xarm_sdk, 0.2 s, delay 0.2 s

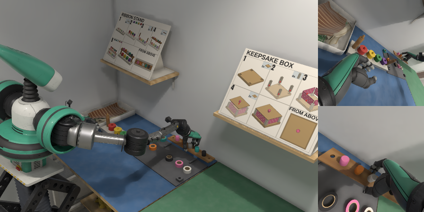R 672 -422 83, 1 0 -100, 99 -17 1, 46, tips 15 16 124, 24 77 125, 6 77 125, -10 43 56, -22 42 50. L 460 106 90, -6 -97 -24, -96 -1 26, 22, tips 15 -28 124, 21 -66 126, 4 -66 125, -13 -66 122, -27 -68 109. Base. Camera -641 -1279 1165, 68 56 -47, 64 -77 1
right.set_servo_cartesian([672.0, -421.7, 83.1, 179.3, 0.2, 80.1])
right.set_gripper_position(410)
right.move_thumb(15.1, 15.9, 124.2)
right.move_index(23.7, 77.1, 125.3)
right.move_middle(6.0, 77.3, 124.9)
right.move_ring(-10.1, 42.6, 55.8)
right.move_little(-22.1, 41.8, 50.5)
left.set_servo_cartesian([460.3, 106.1, 89.8, 132.6, -69.0, -44.2])
left.set_gripper_position(196)
left.move_thumb(15.0, -28.4, 123.9)
left.move_index(21.0, -65.5, 125.8)
left.move_middle(4.0, -65.6, 125.0)
left.move_ring(-12.7, -66.0, 121.7)
left.move_little(-27.3, -67.9, 109.2)
base.move(0.0, 0.0, 0.0)

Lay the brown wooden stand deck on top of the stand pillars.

right.set_servo_cartesian([615.4, -390.7, 123.9, 179.8, -0.6, 80.6])
right.set_gripper_position(282)
right.move_thumb(16.9, 40.8, 118.4)
right.move_index(22.6, 63.3, 123.0)
right.move_middle(5.5, 64.5, 121.7)
right.move_ring(-10.6, 42.1, 56.4)
right.move_little(-21.7, 41.8, 50.4)
left.set_servo_cartesian([460.0, 106.1, 90.0, 132.6, -69.0, -44.2])
left.set_gripper_position(197)
left.move_index(21.2, -65.3, 125.2)
left.move_middle(3.9, -66.4, 125.4)
left.move_little(-27.2, -68.1, 109.3)
